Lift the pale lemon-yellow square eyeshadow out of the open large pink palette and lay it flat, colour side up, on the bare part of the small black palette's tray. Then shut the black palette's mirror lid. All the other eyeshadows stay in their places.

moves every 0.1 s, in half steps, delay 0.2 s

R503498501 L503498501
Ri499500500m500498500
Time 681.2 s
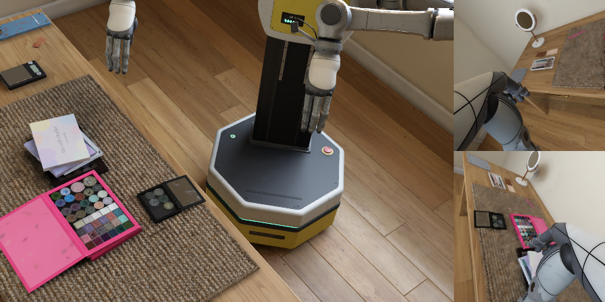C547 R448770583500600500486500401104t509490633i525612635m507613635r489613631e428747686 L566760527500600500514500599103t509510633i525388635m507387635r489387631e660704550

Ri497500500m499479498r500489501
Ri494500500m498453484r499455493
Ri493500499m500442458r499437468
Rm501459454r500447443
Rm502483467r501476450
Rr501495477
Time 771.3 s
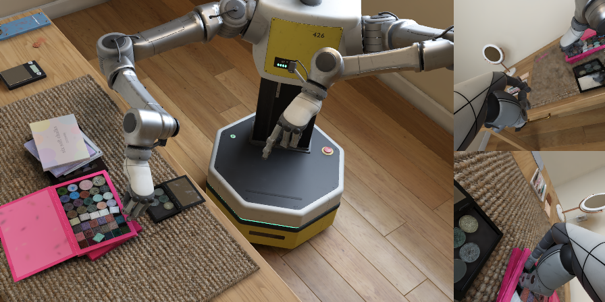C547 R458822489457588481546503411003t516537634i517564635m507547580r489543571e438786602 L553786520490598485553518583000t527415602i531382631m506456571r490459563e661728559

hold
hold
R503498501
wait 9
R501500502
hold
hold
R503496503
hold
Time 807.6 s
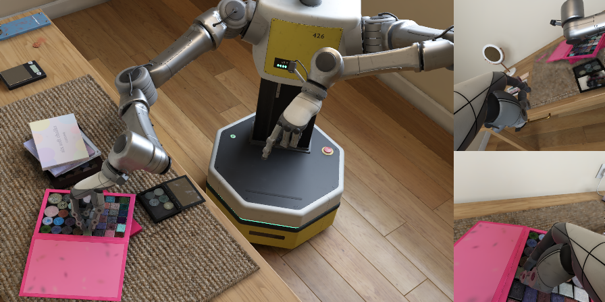C547 R434823479502589455401506508000t517540634i517561636m507547580r489543572e454801585 L553786520490598485553518583000t527415602i531382631m506456571r490459563e661728559

R499496503501500497500
R501496502501500497500
R501496502
R501496502499500498500
hold
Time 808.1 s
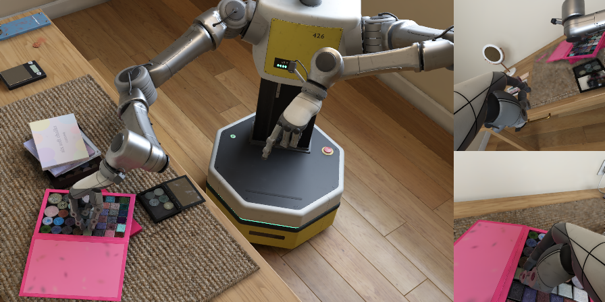C547 R433823479504589456401509508000t517540634i517561636m507547580r489543572e454801585 L553786520490598485553518583000t527415602i531382631m506456571r490459563e661728559

hold
hold
R502498504
hold
hold
R501496502
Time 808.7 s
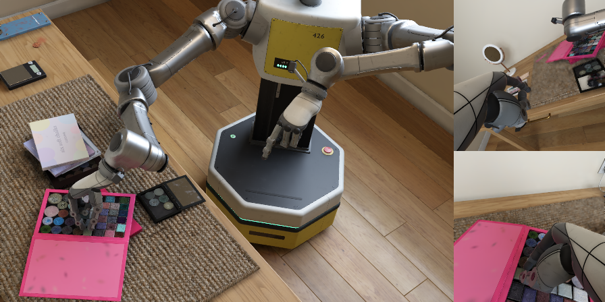C547 R433823479505589455401510509000t517540634i517561636m507547580r489543572e454801586 L553786520490598485553518583000t527415602i531382631m506456571r490459563e661728559

hold
R501498502
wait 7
R502498504
hold
hold
Ri500501500
hold
hold
hold
hold
R504496500i500501501
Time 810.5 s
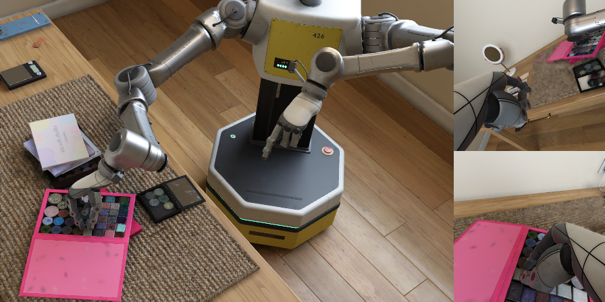C547 R433824479505589455401510508000t517540634i517560635m507547580r489543572e453801586 L553786520490598485553518583000t527415602i531382631m506456571r490459563e661728559

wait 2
R503498503
hold
Ri499501500
hold
R503498501
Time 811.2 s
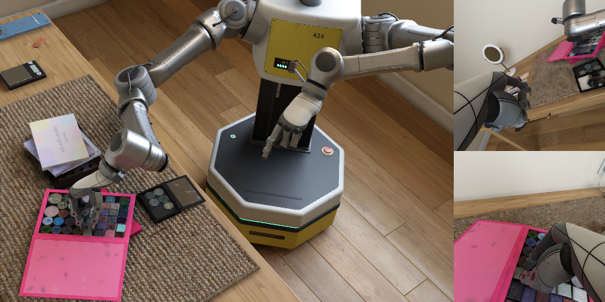C547 R433823479505589455401510509000t517540634i517561636m507547580r489543572e453801586 L553786520490598485553518583000t527415602i531382631m506456571r490459563e661728559

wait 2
Ri500500499
hold
R503496501
hold
R503496501
Ri500499501
hold
R503496501
hold
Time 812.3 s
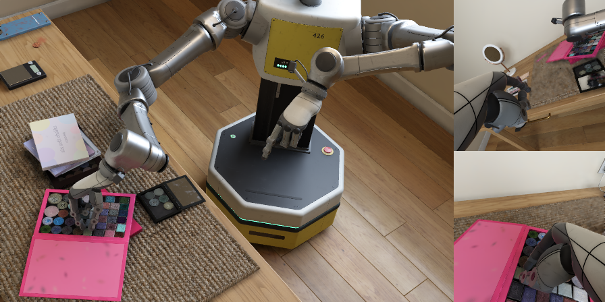C547 R433823479505589455401510508000t517540634i517561636m507547580r489543572e454801586 L553786520490598485553518583000t527415602i531382631m506456571r490459563e661728559

hold
R503498501
Ri500500499
R502496499
R502496499
hold
R503498501
hold
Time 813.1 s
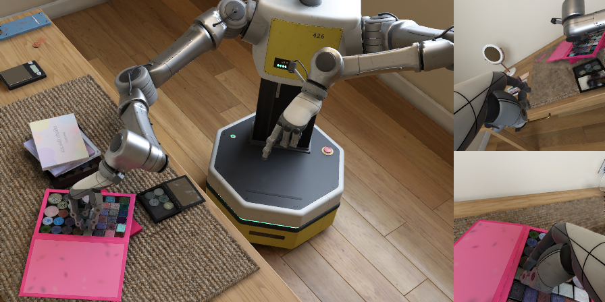C547 R434823478505589455401510508000t517540634i517561635m507547580r489543572e454801585 L553786520490598485553518583000t527415602i531382631m506456571r490459563e661728559

hold
R502496499
hold
hold
R503498501
hold
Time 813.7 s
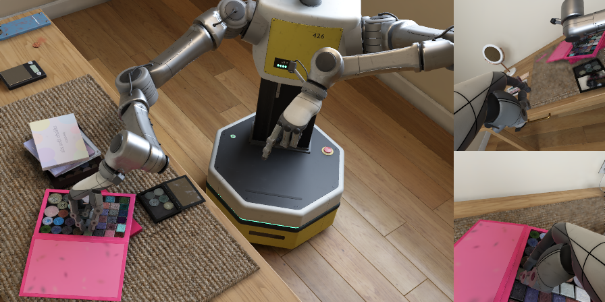C547 R434824478505589455401510508000t517540634i517561635m507547580r489543572e455801585 L553786520490598485553518583000t527415602i531382631m506456571r490459563e661728559

hold
hold
R502496499
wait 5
R503498503
hold
hold
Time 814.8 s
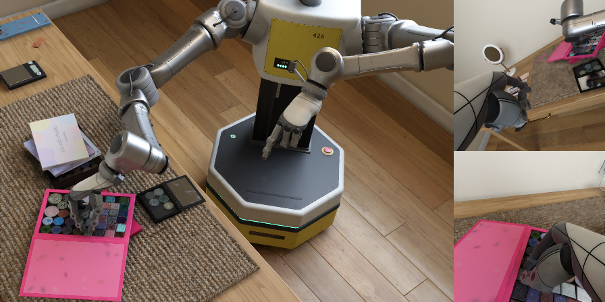C547 R434823478505589455401510508000t517540634i517561635m507547580r489543572e455801584 L553786520490598485553518583000t527415602i531382631m506456571r490459563e661728559

R503496501
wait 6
R503498501
R504498500499500503500
hold
R503496501501500502500
R501496502501500502500
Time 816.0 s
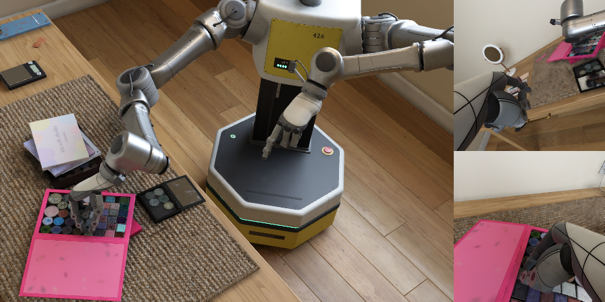C547 R434824477504589455401509508000t517540634i517561635m507547580r489543572e455801584 L553786520490598485553518583000t527415602i531382631m506456571r490459563e661728559

hold
R503498503499500503500
R503498501500500504500
hold
hold
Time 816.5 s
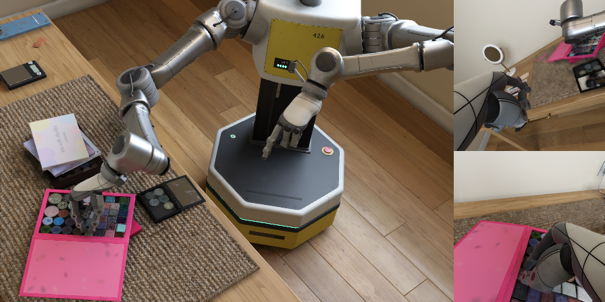C547 R434824477502589455401507508000t517540634i517561635m507547580r489543572e455801584 L553786520490598485553518583000t527415602i531382631m506456571r490459563e661728559

hold
hold
R503496503501500502500
hold
R503498501499500503500
R501498502500500504500
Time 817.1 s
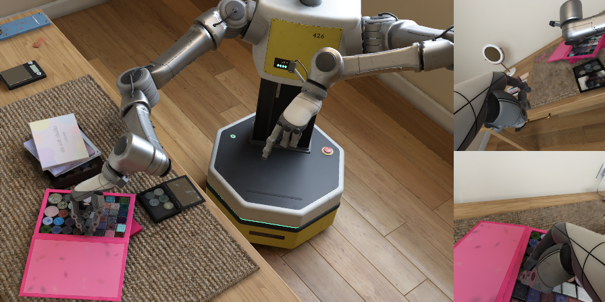C547 R434823477501590456400505508000t517540634i517561635m507547580r489543572e455801584 L553786520490598485553518583000t527415602i531382631m506456571r490459563e661728559

hold
R503496503
R503496503501500502500
hold
hold
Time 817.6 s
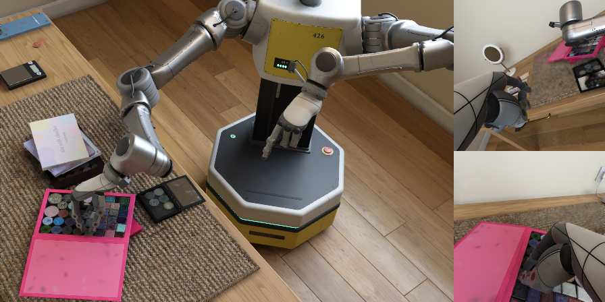C547 R434824477499590456400503508000t517540634i517561635m507547580r489543572e455801584 L553786520490598485553518583000t527415602i531382631m506456571r490459563e661728559

R503498501
hold
hold
hold
hold
R501498502
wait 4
Rt500504500i500498500
Rt501505500i500497500
Rt500501500i500496501
Rt500502499i500499499r500500499
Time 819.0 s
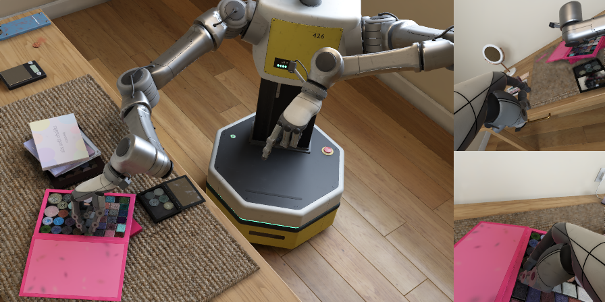C547 R434824477499590456400503508000t517541635i517560636m507547580r489543572e456801584 L553786520490598485553518583000t527415602i531382631m506456571r490459563e661728559

Ri500499499m500500499
Ri500500499m500500498r500500498
hold
hold
hold
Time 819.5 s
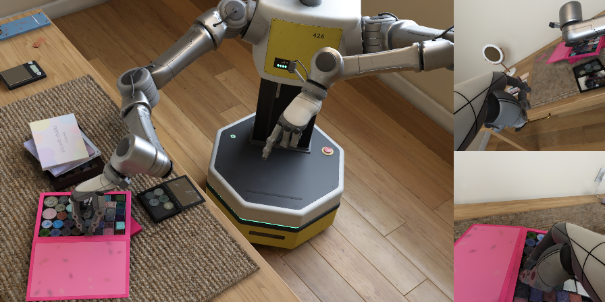C547 R434824477499590456400503508000t517541635i517561636m507547579r489543570e456801584 L553786520490598485553518583000t527415602i531382631m506456571r490459563e661728559

hold
hold
hold
hold
hold
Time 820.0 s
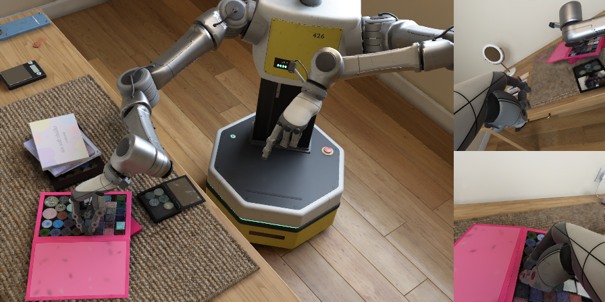C547 R434824477499590456400503508000t517541635i517561636m507547578r489543570e456801584 L553786520490598485553518583000t527415602i531382631m506456571r490459563e661728559

hold
hold
hold
hold
hold
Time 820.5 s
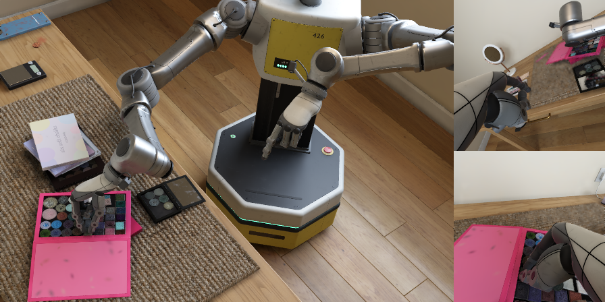C547 R434824477499590456400503508000t517542634i517560636m507547578r489543570e456801584 L553786520490598485553518583000t527415602i531382631m506456571r490459563e661728559

R503496501t500504499i500496499m500500499r500500499
R503494501i501496499m500500497r500501498
Rt501505499r500501497
R501492502m500500497
R501490502r500500498
R503488503
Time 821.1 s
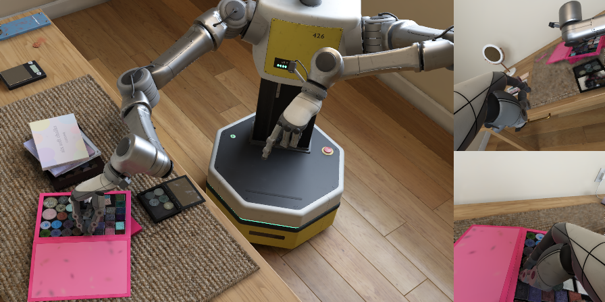C547 R434823477499590456400503508000t517542635i518560636m507547575r489544567e456801584 L553786520490598485553518583000t527415602i531382631m506456571r490459563e661728559

R503488503
R501486502
R501486502
hold
hold
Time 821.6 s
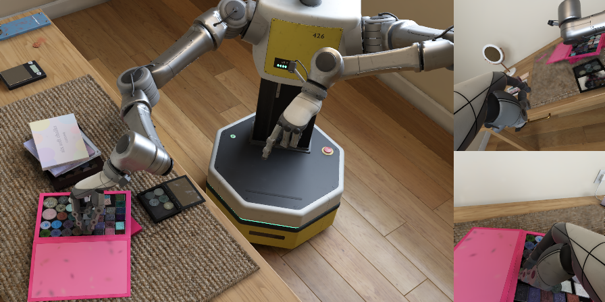C547 R434821477499590456400503508000t517542635i518560636m507547574r489544566e456800583 L553786520490598485553518583000t527415602i531382631m506456571r490459563e661728559

hold
R509474507
R520454511498498501500e497482497
R538452519498494501500e491484504
R551464524500488500500
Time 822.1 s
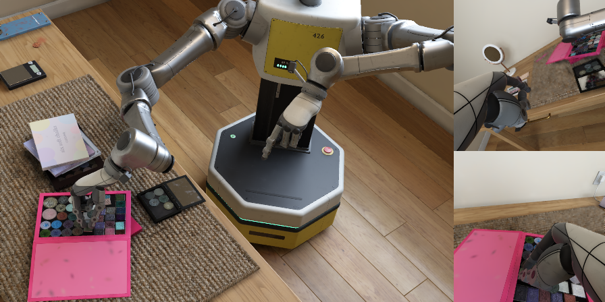C547 R436816478499589455400502508000t517542635i518560636m507547574r489544566e455798584 L553786520490598485553518583000t527415602i531382631m506456571r490459563e661728559

R549478525502476499500
R544490523502468499500
R547496524502464499500
R552498526500462500500
R554500527500462500500
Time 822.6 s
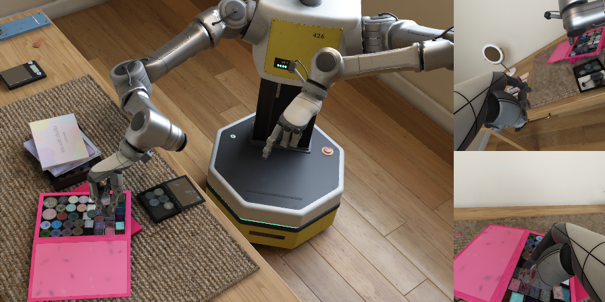C547 R448811484508590456401502486000t517542635i518560636m507547574r489544566e449799590 L553786520490598485553518583000t527415602i531382631m506456571r490459563e661728559

R554502527502462499500e478508531
R550502527502462499500e478504531
R549504525501464497500e481504527
R551508524499470498500
R556514527499478498500
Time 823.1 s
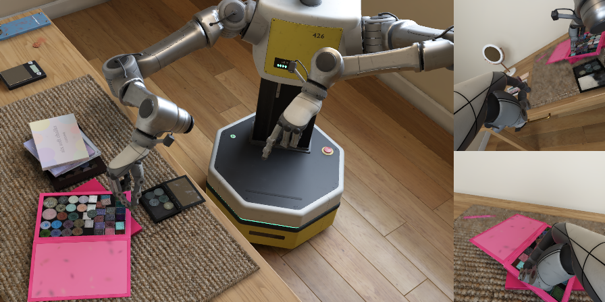C547 R462812491521590462411502454000t517542635i518560636m507547574r489544566e442801599 L553786520490598485553518583000t527415602i531382631m506456571r490459563e661728559

R554518527502488499500
R547524524
R535522518500498500500
R526516511
R516508507
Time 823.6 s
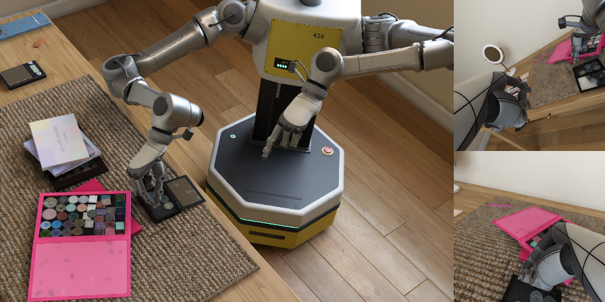C547 R475817497525590464417502445000t517542635i518560636m507547574r489544566e442805602 L553786520490598485553518583000t527415602i531382631m506456571r490459563e661728559

hold
hold
hold
R499508503501506497500
R498518501501510497500
R498522501502512499500
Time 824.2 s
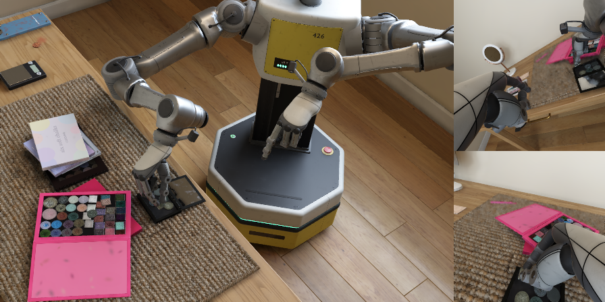C547 R477819498526590464416502445000t517542635i518560636m507547574r489544566e442807602 L553786520490598485553518583000t527415602i531382631m506456571r490459563e661728559

R498520501501512502500
R501516502
R501510502
R503506501
R503504501
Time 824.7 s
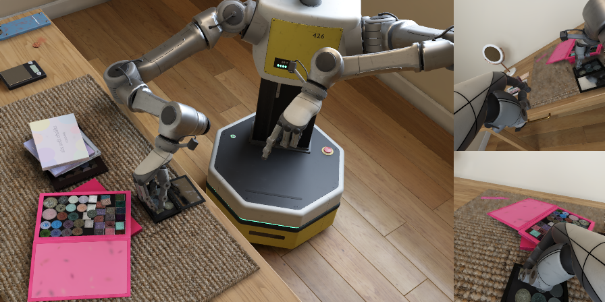C547 R476825498523590463412503452000t517542635i518560636m507547574r489544566e443810601 L553786520490598485553518583000t527415602i531382631m506456571r490459563e661728559

R503502501
R501502502
hold
R501500502
hold
